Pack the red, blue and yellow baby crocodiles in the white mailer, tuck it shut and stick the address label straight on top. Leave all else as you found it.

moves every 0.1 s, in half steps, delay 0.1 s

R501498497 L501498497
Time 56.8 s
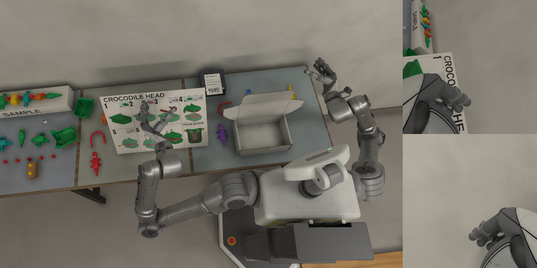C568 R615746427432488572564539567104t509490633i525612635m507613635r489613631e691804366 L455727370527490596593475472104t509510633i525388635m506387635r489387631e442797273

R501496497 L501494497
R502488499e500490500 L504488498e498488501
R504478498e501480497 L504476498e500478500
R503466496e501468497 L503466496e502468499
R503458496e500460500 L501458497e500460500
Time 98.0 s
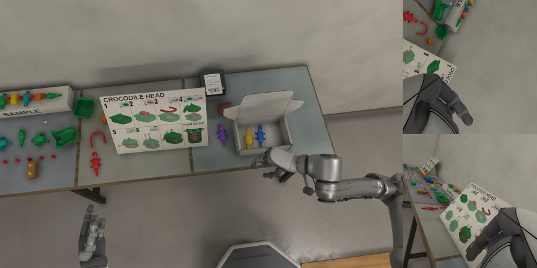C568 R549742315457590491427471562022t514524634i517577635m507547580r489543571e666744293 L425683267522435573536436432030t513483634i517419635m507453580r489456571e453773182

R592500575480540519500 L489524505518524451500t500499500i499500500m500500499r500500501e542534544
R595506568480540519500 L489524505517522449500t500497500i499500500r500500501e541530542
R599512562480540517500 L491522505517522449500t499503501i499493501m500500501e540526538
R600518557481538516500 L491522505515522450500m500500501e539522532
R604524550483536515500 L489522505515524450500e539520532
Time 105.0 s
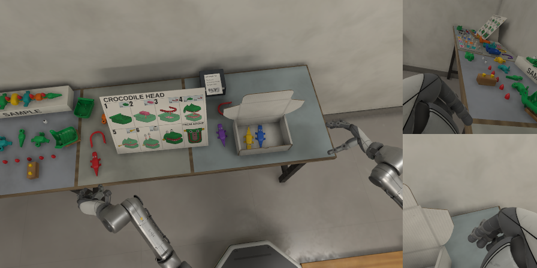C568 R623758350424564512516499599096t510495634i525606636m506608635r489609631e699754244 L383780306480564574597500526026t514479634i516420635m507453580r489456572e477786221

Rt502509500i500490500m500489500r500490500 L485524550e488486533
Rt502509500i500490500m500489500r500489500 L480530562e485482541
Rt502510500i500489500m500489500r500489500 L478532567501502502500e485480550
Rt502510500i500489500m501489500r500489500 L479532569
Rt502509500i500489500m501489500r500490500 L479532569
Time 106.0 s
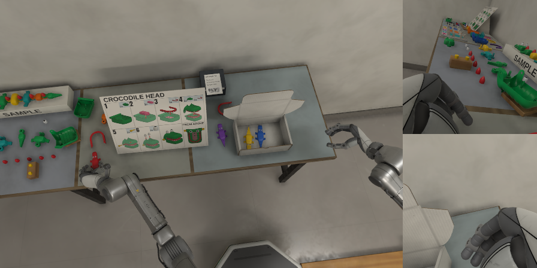C568 R622758350424564512516499599033t514525634i525575636m507573635r489575631e699754244 L374796336481564574597500525026t514479634i516420635m507453580r489456572e471776243

Rt500504499i500494499m500498499 L497518515
Rt500501500i500499500m500498500r500498500 L500508509
Rr500499500
Rt500498500i500501500m500501500 L501498497
Rt500504499i500497499m500499499
Rt500502500i500500499m500499500 Lt500498500i500501500
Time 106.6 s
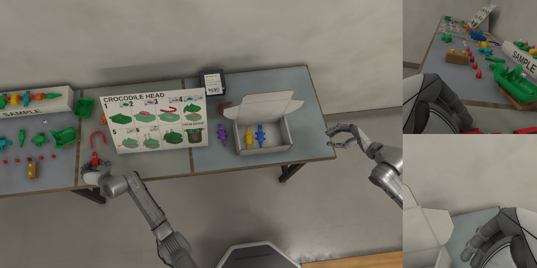C568 R623758350424564512516499599027t515528634i525571635m507572635r489572631e699754244 L373800339481564574597500525026t514479634i516420635m507453580r489456572e471774247

Rt500502500i500499500m500499500 L500498496500502500500t501495500i500505500
Rt500505499i500498500m500499500 L502498495t501495500
Rt500509498i499495499m500497499 L502498495502502499500t501495500i500505500
Rt500499501i500502501m500501501 L501498497t501496500i500505500
Ri500504501 Lt501497500i500505500
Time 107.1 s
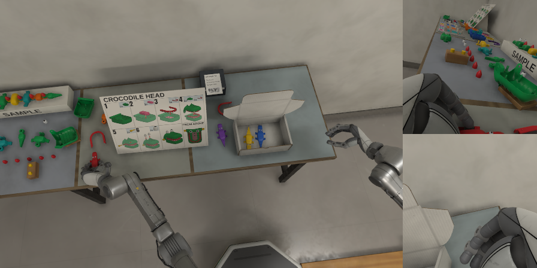C568 R623758350424564512516499599016t516536632i524567634m507569634r489572631e699754244 L373800338482564575597500523018t515473634i516425635m507453580r489456572e471774246

Rm500502501 Lt501496500i500505500
Li500505500
Lt500496500i500505500
Lt500499499i500503499
Lt500494498i501507498m500500498r500500498
Lt501489497i502510497m500500496r500500497
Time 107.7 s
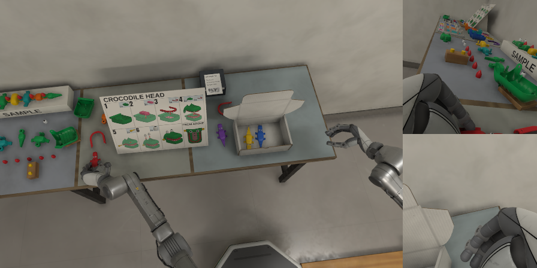C568 R623758350424564512516499599024t515530634i524571636m507571636r489572631e699754244 L373800338482564575597500523012t515470634i516430636m507453580r489456572e470774246

Lt501488497r500500497
Lt501488497i501510497m500500497r500500497
Lt501489498i501511497m500500497r500500497
Lt501489498m500500497r500500497
Lt501489498m500500497r500500497
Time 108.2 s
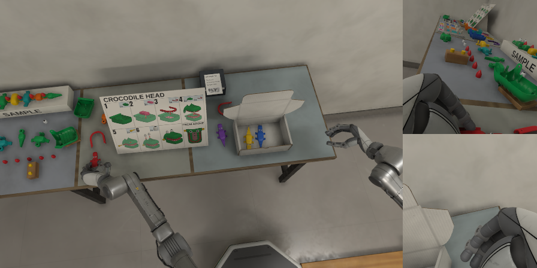C568 R623758350424564512516499599024t515530634i524571636m507571636r489572631e699754244 L373800338482564575597500523011t515469634i517431635m507453575r489456567e470774246

Lt501489497m500500497r500499497
L500488496
L502474495t501489497m500500497r500499497
L508452494500502500500t500489497m500500497
L518434491498504501500t500489497m500499497r500499498e497504490
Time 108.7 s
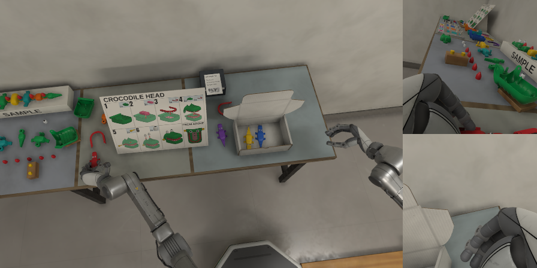C568 R622758350424564512516499599024t515530634i524571636m507571636r489572631e699754244 L373798338482564575597500523011t515469634i517431635m507453571r489455563e470774246

L545428495496508500500t500489497e507510487
L573434503496512500500t500489497m500499499r500499499e520514490
L593444511496514500500t500489497e530516494
L600450512494516501500t500489497
L605456512494516501500t500489497
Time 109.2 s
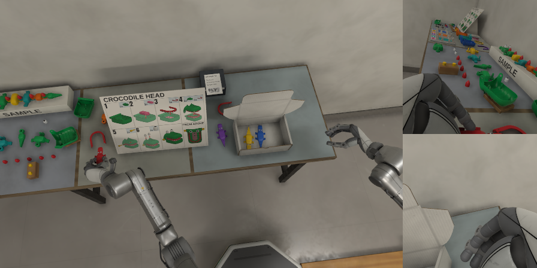C568 R623758350424564512516499599024t515530634i524571636m507571636r489572631e699754244 L387781338488566574599501516011t515469634i517431635m507452568r489454560e474778242

L607464513494516501500t500489497
L607472513496514500500t500489497e530512494
L609480512496514500500t500489497e516512483
L612488513495512498500t500489497e512512480
L614492512495512498500t500489497e509510482
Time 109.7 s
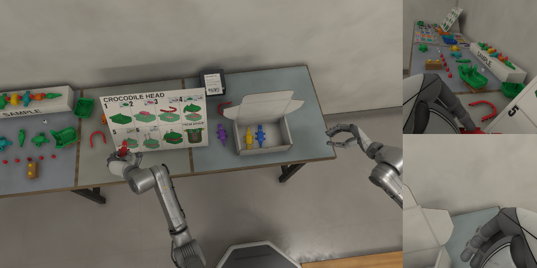C568 R623758350424564512516499599024t515530634i524571636m507571636r489572631e699754244 L415773342496570572600503503011t515469634i517431635m507452568r489454560e483782240

L615494514497512499500t500489497e499508480
L614496512497512499500t500489497e504508487
L613498510496512500500t500489497e501504493
R499496498 L614496512496512500500t500489497e508500503
L612496513496510500500t500489497e499496507
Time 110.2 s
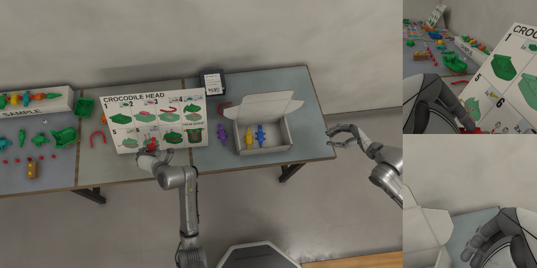C568 R623759350424564512516499599024t515530634i524571636m507571636r489572631e699754244 L445772346502572569600503494011t515469634i517431635m507452568r489454560e485784236

L614496512496510497500t500489497e509496513
L612496513496512497500t500489497e514496520
L612494513496512500500t500489497e512494523
L612494513496512500500t500489497e507490528
L611494511496510500500t500489497e506488533
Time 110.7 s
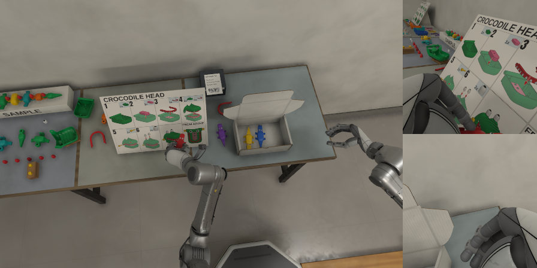C568 R623758350424564512516500599024t515530634i524571636m507571636r489572631e699754244 L475771349508575566599503485011t515469634i517431635m507452568r489454560e487783239

L614496512496510500500t500489497e510486538
L612496513496512500500t500489497e510482542
L612494513496512497500t500489497e504476547
L609494512496512497500t500489497e517476547
L609494512496510500500t500489497e542482544
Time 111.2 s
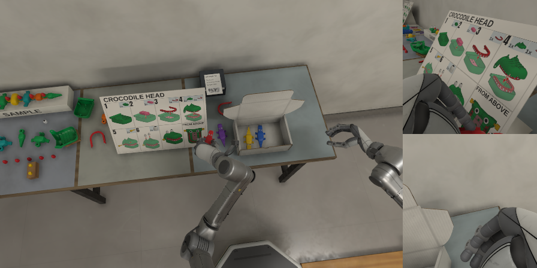C568 R623758350424564512516499599024t515530634i524571636m507571636r489572631e699754244 L505770353513577562597503476011t515469634i517431635m507452568r489454560e490779249

L613494510496510500500t500489497e560486539
L613494510496512500500t500489497e565486536
L611494511496512500500t500489497e566484534
L609494512497510499500t500489497e568480533
L609494512496510497500t500489497e569476530
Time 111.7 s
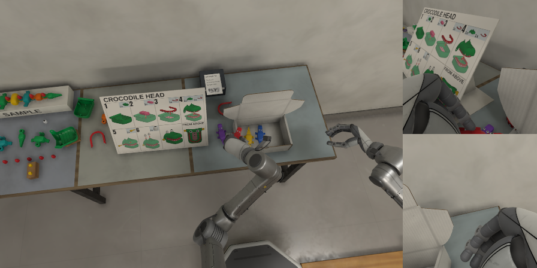C568 R623758350424564512516499599024t515530634i524571636m507571636r489572631e699754244 L534769357518579558594502467011t515469634i517431635m507452568r489454560e504775259

L611494511496512497500t500489497e560470535
L613492510496512500500t500489497e539458550
L604492510497510499500t500489497e520446562
L592494509497508499500t500489497e513440561
L568496506497506499500t500489497e509448549
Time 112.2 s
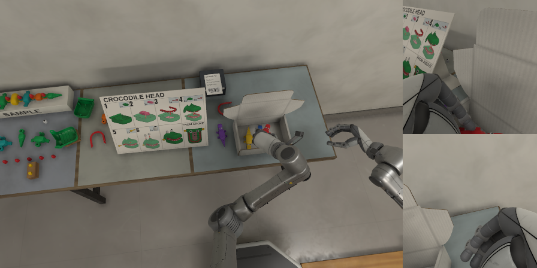C568 R623758350424564512516499599024t515530634i524571636m507571636r489572631e699754244 L564768360523581554591501459011t515469634i517431635m507452568r489454560e516766270

L544494502497506499500t500489497e509466531
L521496501t500489497
Lt500489497
Lt500489497
Lt500489497
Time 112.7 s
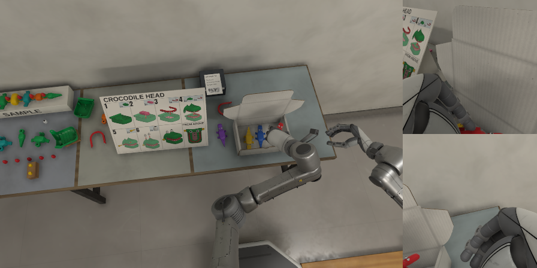C568 R623758350424564512516499599024t515530634i524571636m507571636r489572631e699754244 L575768362525582551590500456011t515469634i517431635m507452568r489454560e518759277

Lt500489497
Lt500489497
L500500500t500489497
L502508504496500502500t500489497e503488510
L505520513491498505500t500489497e504476521
L508534525486498507500t500489497e510458533
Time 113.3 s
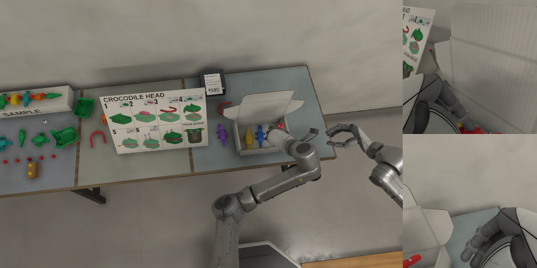C568 R623758350424564513516499599024t515530634i524571636m507571636r489572631e699754244 L575769363524583550590500456011t515469634i517431635m507452568r489454560e518758278

L512546532484496508500t500489497e517448538
L512552532484496508500t500489497e521444537
L509554527487498505500t500489497e520452530
L506554521492500502500t500489497e514462522
L503554514496500500500t500489497e508472516
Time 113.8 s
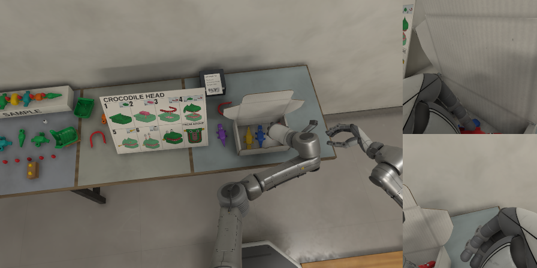C568 R623758350424564513516499599024t515530634i524571636m507571636r489572631e699754244 L578783371518590539591500459011t515469634i517431635m507452568r489454560e522746286

L499550507t500489497e505480511
L496542502t500489497e504490504
L496534496t500489497e504502498
L495526491t500489497e503508496
L495520491500500500500t500489497
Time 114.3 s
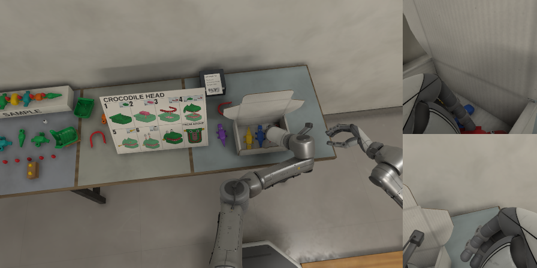C568 R623758350424564512516499599024t515530634i524571636m507571636r489572631e699754244 L578795372517591538591500459011t515469634i517431635m507452568r489454560e523743288

L496516493t500489497
Lt500489497
Lt500489497
Lt500489497
Lt500489497
Lt501494498i501507498
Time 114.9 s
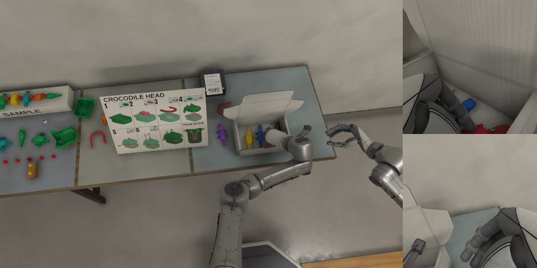C568 R623758350424564512516499599024t515530634i524571636m507571636r489572631e699754244 L577798371517591538591500459011t515469634i517431635m507452568r489454560e522745287

Lt500499500i500501500
Lt500501500i500499500
hold
Li500499500
Lt500501500i500499500
Lt499504500i500496500
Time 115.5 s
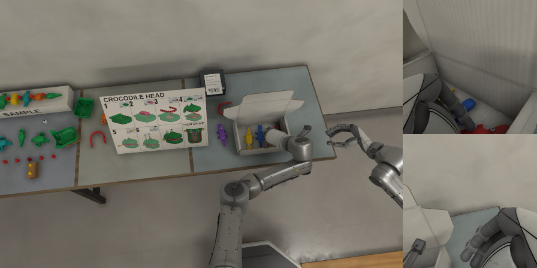C568 R623758350424564512516499599024t515530634i524571636m507571636r489572631e699754244 L577798371517591538591500459014t515470634i517429636m507452568r489454560e523744287

Lt499506500i500494500m500501505r500502504
Lt500504500m500502508r500501506
Lm500502508r500501507
Lm500500507r500501506
Lr500501505
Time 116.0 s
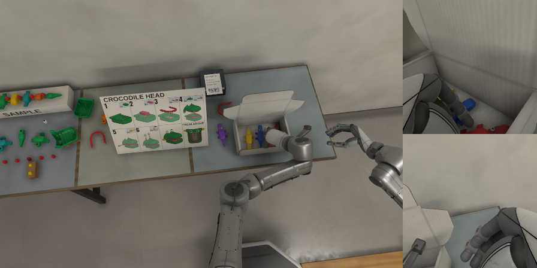C568 R623758350424564512516499599024t515530634i524571636m507571636r489572631e699754244 L577798371517591538591500459021t514475634i517423636m507454576r489455567e523744287

Lr500501503
Lm500500502
Lr500500501
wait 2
Re504492504
Re522468507
Re536446509
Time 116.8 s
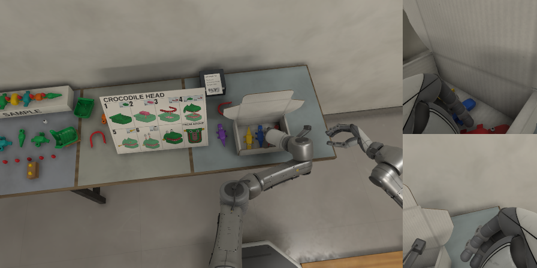C568 R623758350424564512516499599024t515530634i524571636m507571636r489572631e700754244 L577798371517591538591500459021t514475634i517423636m507453580r489456571e523744287

Re539436510
Re530442511
hold
hold
R497498499 L498496496
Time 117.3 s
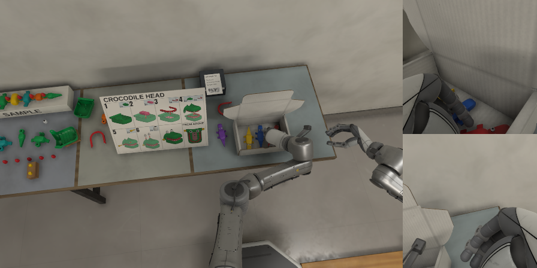C568 R623758350425564512516499599024t515530634i524571636m507571636r489572631e707741246 L577798371517591538591500459021t514475634i517423636m507453580r489456571e523745287

R497498508 L498486496
R495498521499498503500 L496472497
R490496543501496506500 L498452496
R486496565502496508500 L498434492
R482494583501496511500 L497418486e482472518
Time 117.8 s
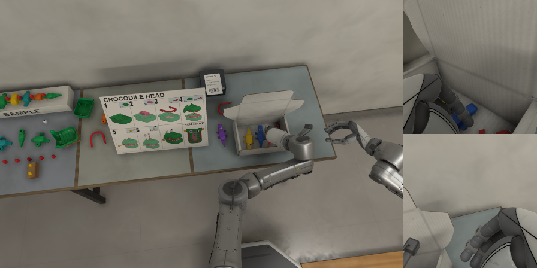C568 R622758355423563511514500599025t515530634i524571636m507571636r489572631e706741250 L577793371517591538591500459021t514475634i517423636m507453580r489456571e521743288

R481494595501494511500 L489410479502502499500e469472518
R480494598503494510500 L462420470504510496500e429490511
R480494598503494510500 L434438462507520492500e386508497
R480494589503496510500 L409460458510526488500e357518483
R483492578502496508500 L398472458512530487500e344518467
